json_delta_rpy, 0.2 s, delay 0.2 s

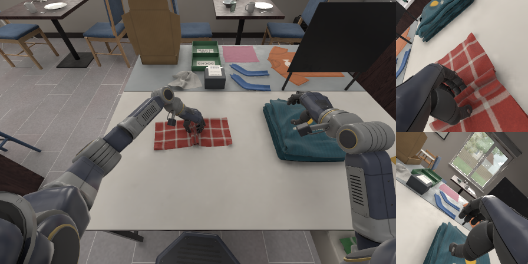R 543 -286 1022, 49 6 -87, 86 12 50, 52, tips 15 13 124, 21 80 125, 4 80 125, -13 81 122, -28 83 109. L 592 66 816, 0 -1 -100, -20 98 -1, 28, tips 14 -25 124, 21 -68 125, 4 -67 126, -13 -66 121, -28 -69 109. Base. Head 5 52. Camera 108 6 1431, 61 5 -79, 9 -100 0

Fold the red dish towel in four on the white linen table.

{"left": {"grip": 0.46, "thumb": {"thumb_x": 0.8, "thumb_y": 3.6, "thumb_z": 0.1}, "index": {"index_x": 0.0, "index_y": -3.5, "index_z": 0.1}, "middle": {"middle_x": 0.0, "middle_y": -3.5, "middle_z": -0.2}, "ring": {"ring_x": 0.0, "ring_y": -2.9, "ring_z": 0.0}, "little": {"little_x": 0.0, "little_y": -2.8, "little_z": 0.0}}}
